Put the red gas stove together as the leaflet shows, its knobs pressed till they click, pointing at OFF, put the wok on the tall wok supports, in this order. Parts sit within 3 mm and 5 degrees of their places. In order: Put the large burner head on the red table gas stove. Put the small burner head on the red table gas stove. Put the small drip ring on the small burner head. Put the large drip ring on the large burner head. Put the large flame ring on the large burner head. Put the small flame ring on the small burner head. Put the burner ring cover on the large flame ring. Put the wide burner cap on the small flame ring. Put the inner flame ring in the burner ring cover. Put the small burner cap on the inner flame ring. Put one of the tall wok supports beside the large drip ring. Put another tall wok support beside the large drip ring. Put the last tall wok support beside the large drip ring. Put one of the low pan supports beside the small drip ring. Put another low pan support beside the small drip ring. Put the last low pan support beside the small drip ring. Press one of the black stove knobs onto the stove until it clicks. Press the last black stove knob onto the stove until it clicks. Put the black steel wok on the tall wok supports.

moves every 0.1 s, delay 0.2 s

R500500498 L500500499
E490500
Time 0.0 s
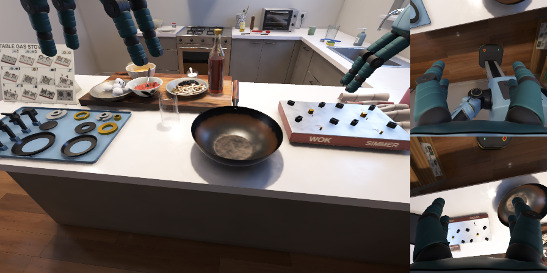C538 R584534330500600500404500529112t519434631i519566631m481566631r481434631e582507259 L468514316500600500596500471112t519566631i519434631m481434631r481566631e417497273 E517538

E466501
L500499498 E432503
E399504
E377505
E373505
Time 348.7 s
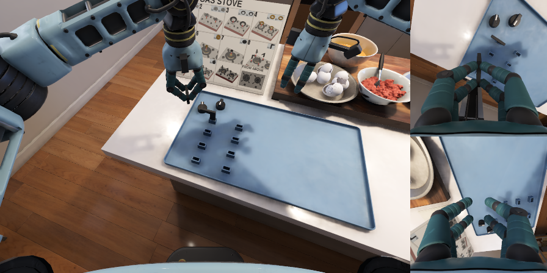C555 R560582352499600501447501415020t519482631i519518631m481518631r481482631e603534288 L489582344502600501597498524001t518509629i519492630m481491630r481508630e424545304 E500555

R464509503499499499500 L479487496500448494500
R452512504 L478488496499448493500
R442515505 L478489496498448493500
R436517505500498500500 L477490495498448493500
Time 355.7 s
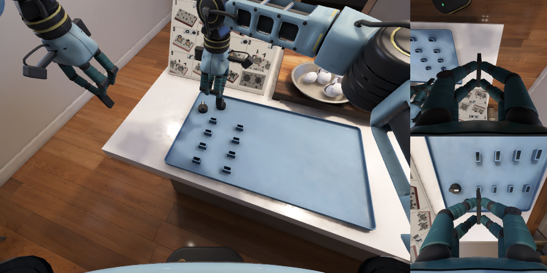C555 R509592357500600501465501406001t519492629i519509630m481508631r481491630e566538304 L443572338511599513406506535001t519509629i519492630m481491630r481508630e388546279 E500555

R564469475506502508500
R567476474505502507500
R568482473504501505500
R568487474503501503500 L501499499
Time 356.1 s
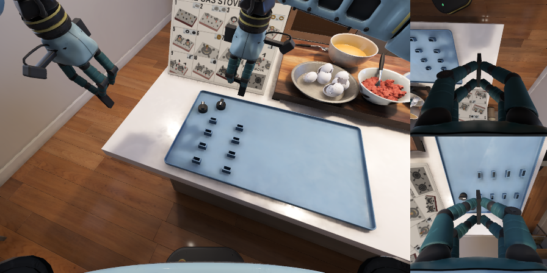C555 R526578351494600506463504407001t518492629i519509630m481508631r481491630e587531297 L443572338511599513406506535001t519509629i519492630m481491630r481508630e388546279 E500555

R564492475
R558495477501500501500
R548497481501500500500
R537498485
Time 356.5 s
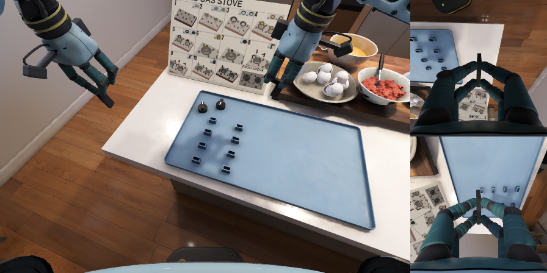C555 R546573343489599512461506408001t518492629i519509630m481508631r481491630e607533285 L443572338511599513406506535001t519509629i519492630m481491630r481508630e387546279 E500555

R524499490
hold
Rm500459463
hold
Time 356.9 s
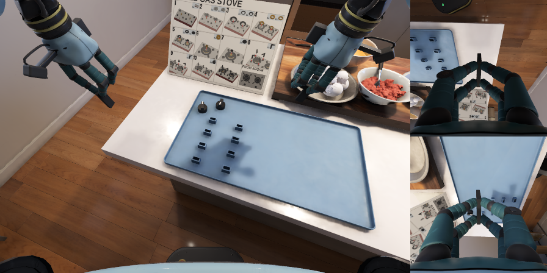C555 R559572339488598513461507408001t518492629i519509630m481508631r481491630e615536276 L443572338511599513406506535001t519509629i519492630m481491630r481508630e387546279 E500555

hold
hold
hold
B500497499
Li499541463m499541463r499459463 B501492497
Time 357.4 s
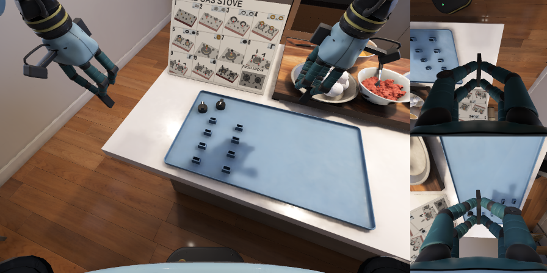C555 R561572338489599512461507408001t518492629i519509630m481508630r481491630e616536275 L443572338511599513406506535001t519509629i519492630m481491630r481508630e387546279 E500555

B501488496
B501484494
B502480492
B502475491
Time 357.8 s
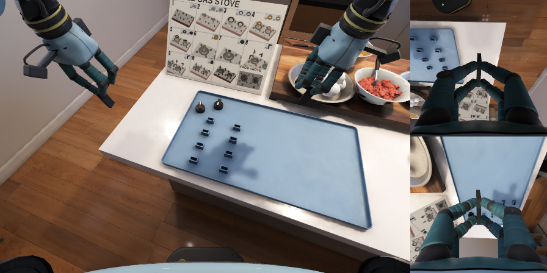C555 R561572338489599512461507408001t518492629i519509630m481508630r481491630e617536275 L443572338511599513406506535001t519509629i519492630m481491630r481508630e388546280 E500555

B502472490
B503468488
B503464486
B503460485
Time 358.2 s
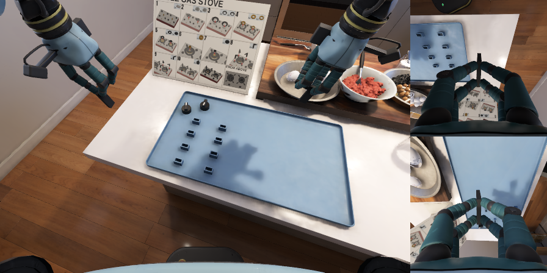C555 R561572338489599512461507408001t518492629i519509630m481508630r481491630e616536275 L443572338511599513406506535001t519509629i519492630m481491630r481508630e388546279 E500555

B503457484
Rt500527483i500458463 B504454483
B504451482
B504447481
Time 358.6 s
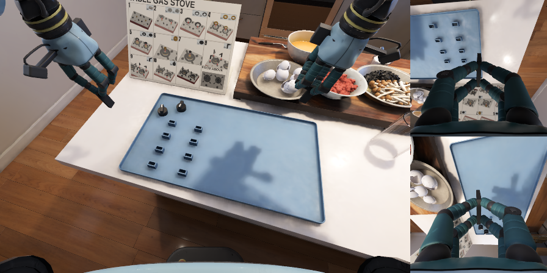C555 R561572338489599512461507408001t518492629i519509630m481508630r481491630e619536274 L443572338511599513406506535001t519509629i519492630m481491630r481508630e391546280 E500555

Lt501475485i499541463m499541463r499459463 B504444480
B504442478
B505439477
B505437476
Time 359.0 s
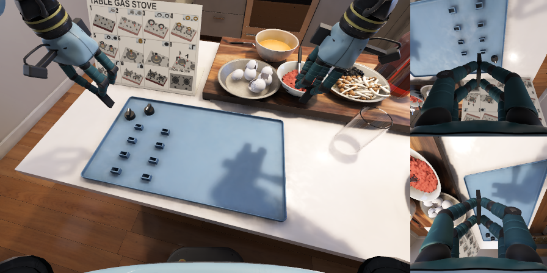C555 R561572338489599512461507408001t518492630i519509630m481508630r481491630e616536275 L443572338511599513406506535001t519509629i519492630m481491630r481508630e388546279 E500555

B505434476
B504433475
B505431475
B505429474
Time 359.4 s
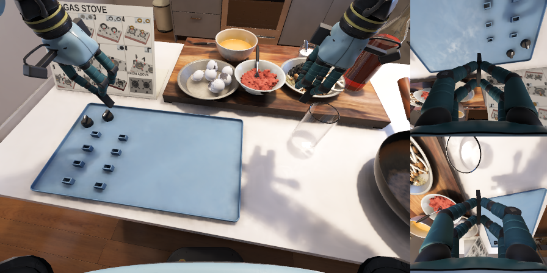C555 R561572338489599512461507408001t518492630i519509630m481508630r481491630e620536274 L443572338511599512406506535001t519509629i519492630m481491630r481508630e392546280 E500555

B505428473
R501500499 B505427473
B505426473
B505425473
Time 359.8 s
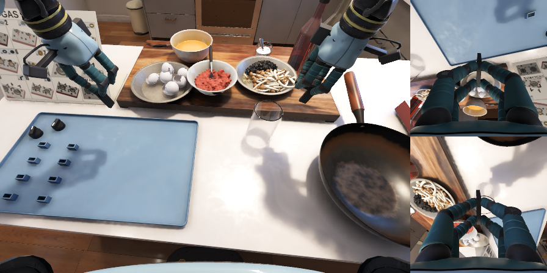C555 R561572338489599512461507408001t518492630i519509630m481508630r481491630e616536275 L443572338511599513406506534001t519509629i519492630m481491630r481508630e388546279 E500555

B505425472
Rt500526483m500458462r500541464 B505425472
B505425472
B505426472
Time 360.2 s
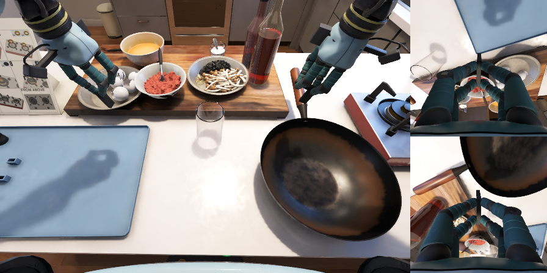C555 R561572338489599512461507408001t518492630i519509630m481508630r481491630e616536275 L443572338511599513406506535001t519509629i519492630m481491630r481508630e387546279 E500555

B505426473
B505427473
B505428473
B505429473
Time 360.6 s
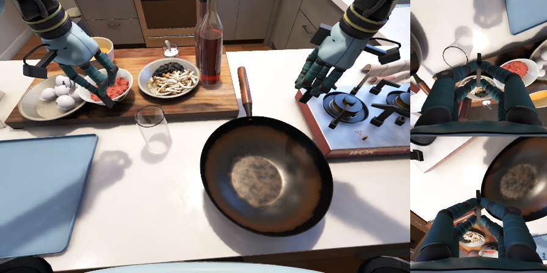C555 R561572338489599512461507408001t519492629i519509630m481508630r481491630e620536274 L443572338511599512406506534001t519509629i519492630m481491630r481508630e392546281 E500555

B505430474
B504432475
Lt500475486i499541463 B504435476
B505437477
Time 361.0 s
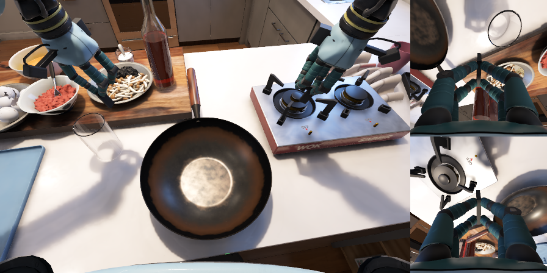C555 R561572338489599512461507408001t519492629i519509630m481508630r481491630e619536274 L443572338511599512406506534001t519509629i519492630m481491630r481508630e391546280 E500555

B505439478
B504441478
B504444479
B504447480
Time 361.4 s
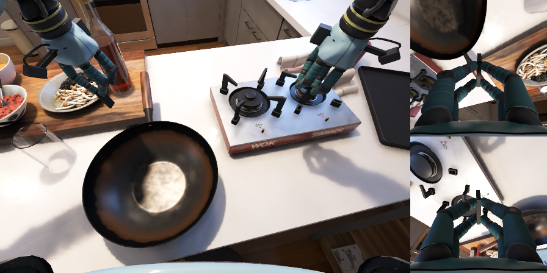C555 R561572338489599512461507408001t519492629i519509630m481508630r481491630e616536275 L443572338511599513406506534001t519509629i519492630m481491630r481508630e387546279 E500555

B504450482
B504453483
B503457484
B503460485
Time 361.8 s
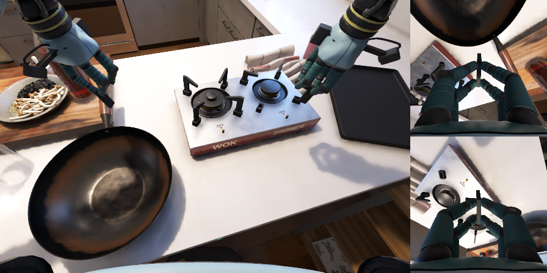C555 R560572338489599512461507408001t519492629i519509630m481508630r481491630e615536275 L443572338510599513406506534001t519509629i519492630m481491630r481508630e387546279 E500555

Rt500526484 B503464487
B503467488
B502471489
B502475491
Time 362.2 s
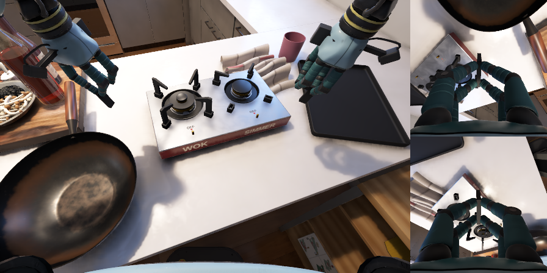C555 R560572338489599512461507408001t519492630i519509630m481508630r481491630e615536275 L443572338510599513406506534001t519509629i519492630m481491630r481508630e387546279 E500555

B502480492
B501484494
B501488495
B501492497
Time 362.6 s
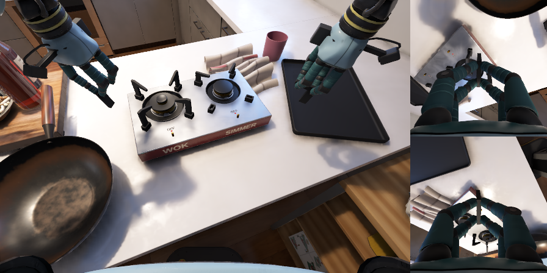C555 R560572338489599512461507408001t519492630i519509630m481508630r481491630e615536275 L442572338510599513406505534001t519509629i519492630m481491630r481508630e387546279 E500555

B501496499
hold
hold
hold
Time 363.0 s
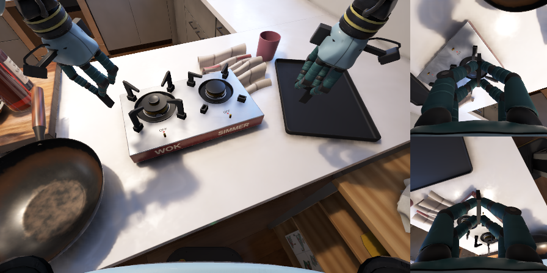C555 R560572338489599512461507408001t519492630i519509630m481508630r481491630e615536275 L443572338510599513406506534001t519509629i519492630m481491630r481508630e387546279 E500555

hold
hold
L510499503
L520499508
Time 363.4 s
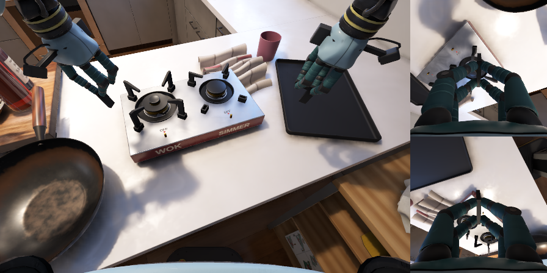C555 R561572338489599512461507408001t519492630i519509630m481508630r481491630e616536275 L443572338511599513406506535001t519509629i519492630m481491630r481508630e388546279 E500555

L534500515499500500500
L545501520
L555503525499501500500
L561504527499501501500
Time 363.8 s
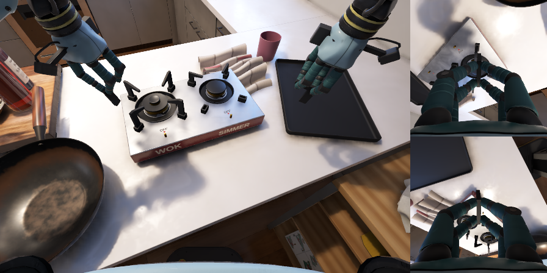C555 R561572338489599512461507408001t519492630i519509630m481508630r481491630e616536275 L448572340511599512406506534001t519509629i519492630m481491630r481508630e391545284 E500555

L564507528498501502500
L565509528498502503500
Rt500525485m500458461r500541463 L565513528497503504500
L563518528496503505500
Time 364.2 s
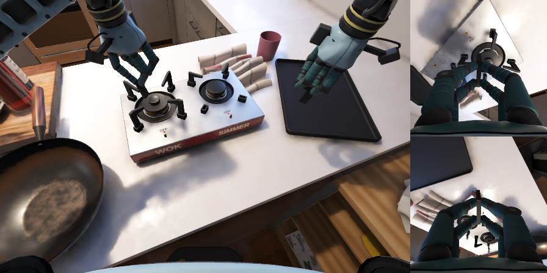C555 R561572338489599512461507408001t519492630i519509630m481508630r481491630e616536275 L465573349510599509407506535001t519509629i519492630m481491630r481508630e405544296 E500555

L561525527495503506500t500475487i499541464m499541462r499459462
L556532525495504506500
L546539519497504505500
L535543514499503503500
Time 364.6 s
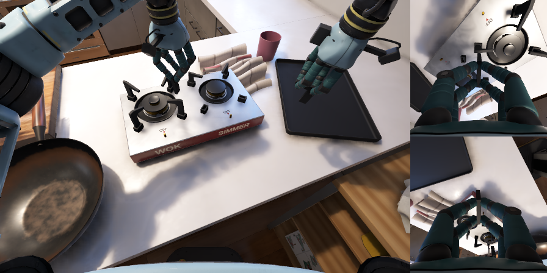C555 R561572338489599512461507408001t519492630i519509630m481508630r481491630e615536275 L485579358504600503407503538001t519509630i519492630m481491630r481508630e429543305 E500555

L521540508501502501500
L510533504
L503521501
hold
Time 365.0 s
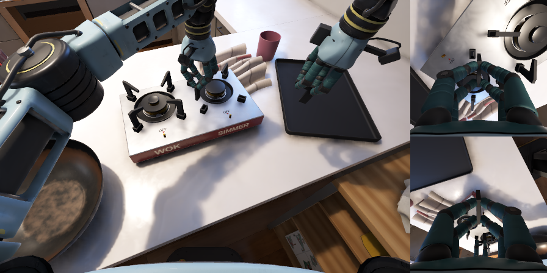C555 R560572338489599512461507408001t519492630i519509630m481508630r481491630e615536275 L498592364500600499409500541001t519509630i519492630m481491630r481508630e448546306 E500555

hold
hold
hold
hold
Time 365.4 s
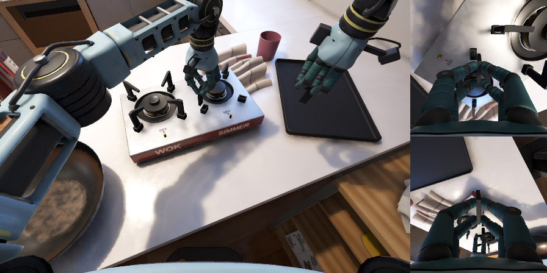C555 R560572338489599512461507408001t519492630i519509630m481508630r481491630e615536275 L500597364500600500409500542001t519509630i519492630m481491630r481508630e449548306 E500555

hold
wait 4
L497500498
hold
hold
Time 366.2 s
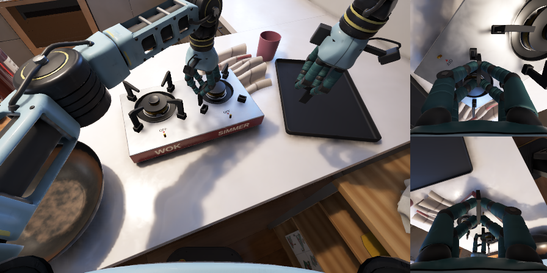C555 R560572338489599512461507408001t519492630i519509630m481508630r481491630e615536275 L499597364500600500409500541001t519509630i519492630m481491630r481508630e449549306 E500555

L498499498
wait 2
L500499498499500500500
L502499497498500501500
L504500496497500501500
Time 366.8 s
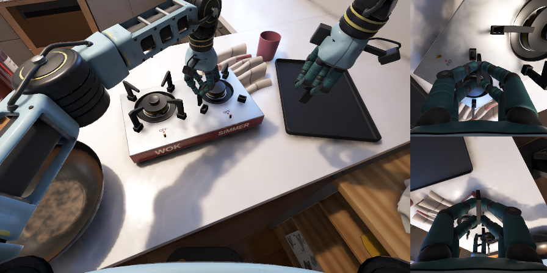C555 R560572338489599512461507408001t519492630i519509630m481508630r481491630e615536275 L499597364500600500409500541001t519509630i519492630m481491630r481508630e448549306 E500555

L506500496497500502500
L506500496497499502500
L506500496497499502500
L505501496
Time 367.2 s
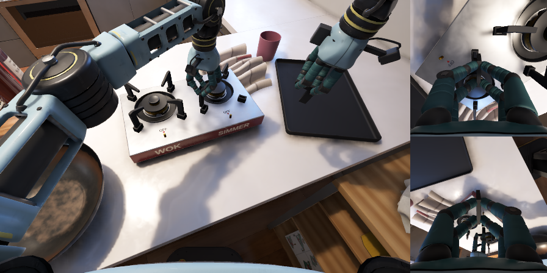C555 R560572338489599512461507408001t519492630i519509630m481508630r481491630e615536275 L501597364499600497409500541001t519509630i519492630m481491630r481508630e452548305 E500555

L503503496
L501505497
L499506498
L498506498
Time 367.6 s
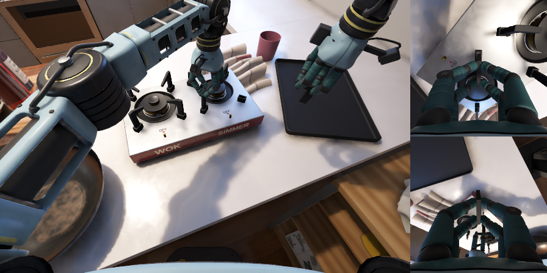C555 R560572338489599512461507408001t519492630i519509630m481508630r481491630e615536275 L502598363497600495409500541001t519509630i519492630m481491630r481508630e458548304 E500555

L498506498
L498506498
L499506498
L499505498t501475485i499541464m499541462r499459462
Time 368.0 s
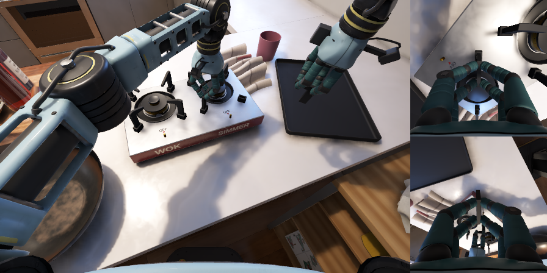C555 R560572338489599512461507408001t519492630i519509630m481508630r481491630e615536275 L503600363497600495409500541001t519509630i519492630m481491630r481508630e458549304 E500555

L499504498
L498503498500500500500
L498501498
Rt499525486i500458462m500458460
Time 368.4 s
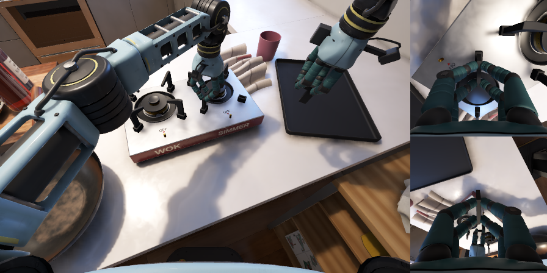C555 R560572338489599512461507408001t519492630i519509630m481508630r481491630e615536275 L503602363497600495409500541001t519509630i519492630m481491630r481508630e458550304 E500555

hold
hold
L498500498t500487494i499525486m499525485r499475485
Lt500499500i500500499m500500499r500499500
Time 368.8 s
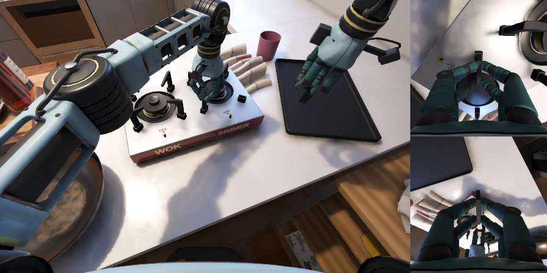C555 R560572338489599512461507408001t518491630i519508630m481508630r481491630e615536275 L503603363497600495409500541001t519509630i519492630m481491630r481508630e458550304 E500555

Lt500502500i500498500m500498500r500502500
L499499498t500504500i500496500m500496500r500504500
L499498498t500508500i500492500m500493500r500508500
L499496498t500509501i500491500m500491501r500509500
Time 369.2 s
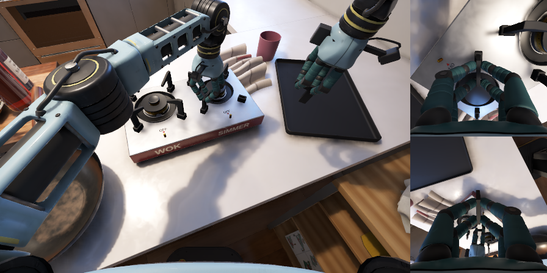C555 R560572338489599512461507408001t518491630i519508630m481508630r481491630e615536275 L503603363497600495409500541006t519511630i519489631m481488630r481511631e458550304 E500555

L498488497500502500500t500506501i500494500m500494501
L498480497500505500500r500503501
L497475497500515500500
L496475496500527499500
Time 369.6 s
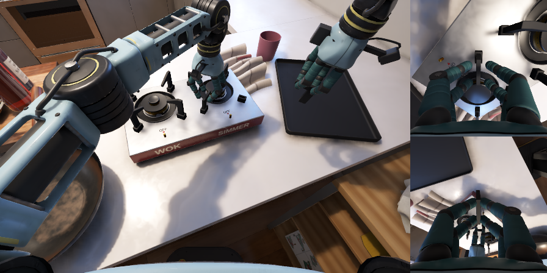C555 R560572338489599512461507408001t518491630i519508630m481508630r481491630e615536275 L503601363497600495409499542022t519519631i519481631m481481631r481519631e459550304 E500555

L494476496501538499500
L490477495501545499500
L487477494501549499500
L484479493500550499500
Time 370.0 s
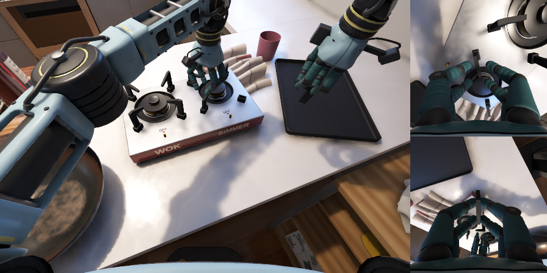C555 R560572338489599512461507408001t518491630i519508630m481508630r481491630e615536275 L502593363496600496425500566022t519520631i519481631m481481631r481519632e457546304 E500555

L481481492500551499500
R498499500 L479483491500551499500
R492502506499500499500 L478486491500551499500
R483506513498500498500 L477488490500551499500
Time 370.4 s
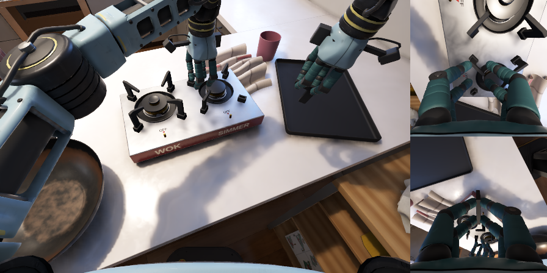C555 R560572338489599512461507408001t518491630i519508630m481508630r481491630e615536275 L496586361496600500478500598022t519520631i519481631m481481631r481519632e446543306 E500555

R472512524496500496500 L476490490500551499500
R462517533494500495500 L475491491501551498500
R455522540493501493500 L474492491501551498500
R451525544493501493500 L473493490501551498500
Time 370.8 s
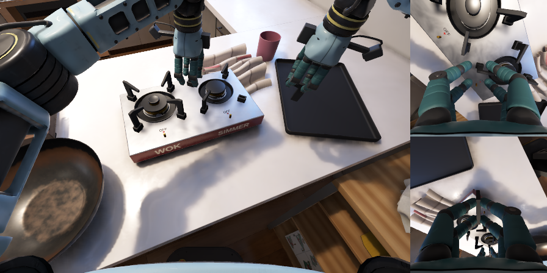C555 R554576345492599508461504408001t518491630i519508630m481508630r481491630e608535284 L489583359498600502533499594022t519520631i519481631m481481631r481519632e435542306 E500555

R450528544494502494500 L467494488501551499500
R450530543496502496500 L461494485502551499500
R454533539499502497500 L458495484501550499500
R460534534501502498500 L459496484501550500500
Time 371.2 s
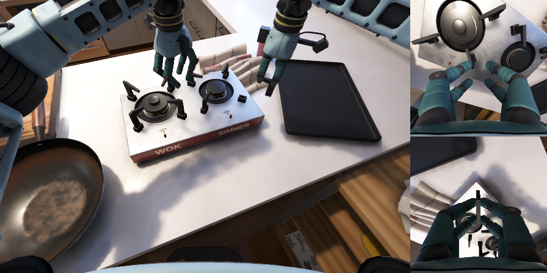C555 R541583357498600500460499408001t518491630i519508630m481508630r481491630e593535295 L482581356501600504574497567022t519520631i519481631m481481631r481519632e427543304 E500555

R471533524502502499500 L463498486500547501500
R482528515 L468499488500543502500
R492519507 L475503490499534502500
L482506492497525503500
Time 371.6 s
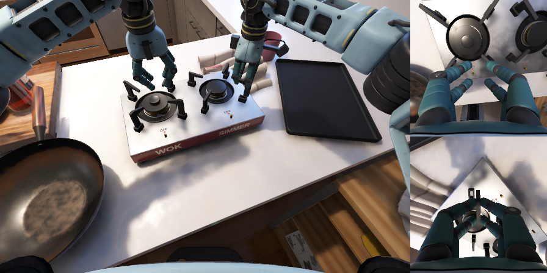C555 R530593367500600499458499409001t518491630i519508630m481508630r481491630e574540304 L469580352504600505598496519022t519520631i519481631m481481631r481519632e414544300 E500555

R500503500t500526485i500459463 L489506494497515503500
hold
hold
hold
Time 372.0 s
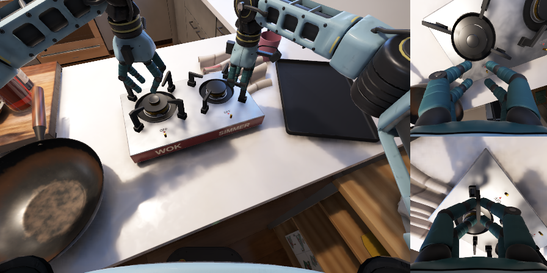C555 R528597369500600500458500409001t518491630i519508630m481508630r481491630e570543305 L463582350502600502600498492022t519520631i519481631m481481631r481519632e409545297 E500555

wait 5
L502499499
hold
hold
hold
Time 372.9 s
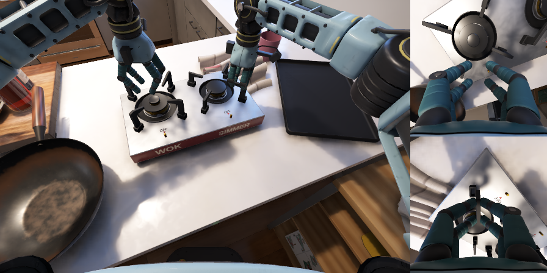C555 R528597369500600500458500409001t518491630i519508630m481508630r481491630e570543305 L463582350501600501600499491022t519520631i519481631m481481631r481519632e409545297 E500555

hold
R501500499
R502500501500501501500
R503501503500501502500
R504501504
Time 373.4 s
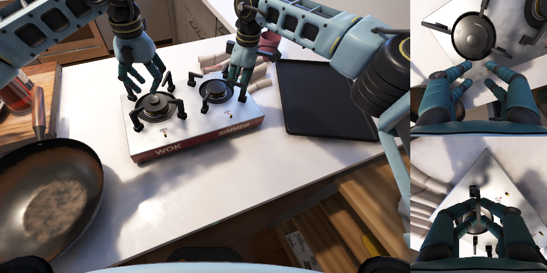C555 R528597369500600500458500409001t518491630i519508630m481508630r481491630e570543305 L463582350501600501600499491022t519520631i519481631m481481631r481519632e409545298 E500555

R504501504500500502500
R504501504500500502500
R504501504
R503503502
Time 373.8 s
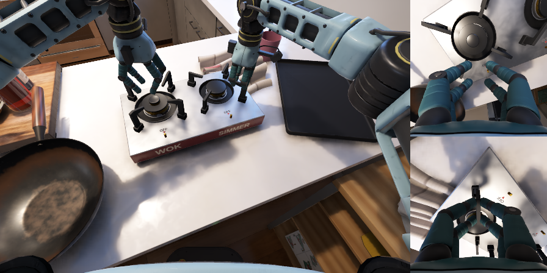C555 R529598371498600500457499410001t518491630i519508630m481508630r481491630e569544305 L463582350501600501600499491022t519520631i519481631m481481631r481519632e409545297 E500555

R502504500
R501506499
R500506498
R500506498
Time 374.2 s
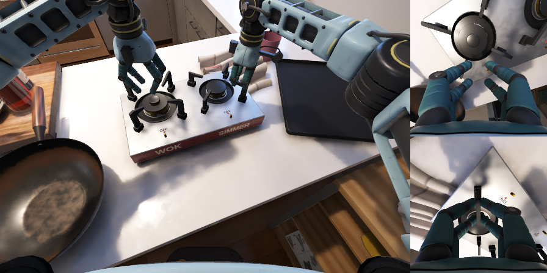C555 R530599372497600500457498410001t518491630i519508630m481508630r481491630e569544305 L463582350501600501600499491022t519520631i519481631m481481631r481519632e409545297 E500555

R500506498
R500506498
R500506498 L500500499
R500504498
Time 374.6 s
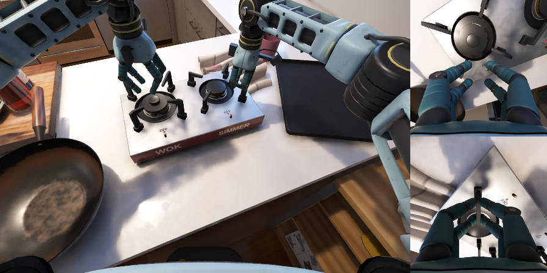C555 R530602372497600500457498410001t518491630i519508630m481508630r481491630e569545305 L463582350501600501600499491022t519520631i519481631m481481631r481519632e409545298 E500555

R500503499
hold
hold
R500499498
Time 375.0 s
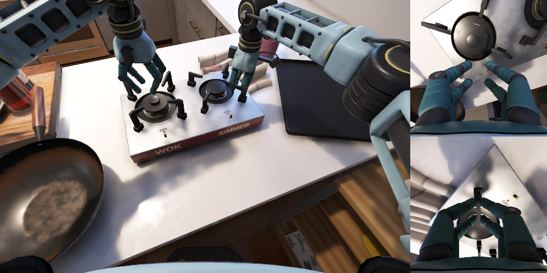C555 R530603372497600500457498410001t518491630i519508630m481508630r481491630e569546305 L463582350501600501600499491022t519520631i519481631m481481631r481519632e409545298 E500555

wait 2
R500500498t500520490i500466475m500465473r500534475
Rt500507497i500487494m500486493r500513494
Rt500499500i500501500m500501500r500499500
R500499498t500497500i500503500m500503500r500497500
Rt500495500i500505500m500505500r500495500
R501497499t500491500i500509500m500509500r500492500
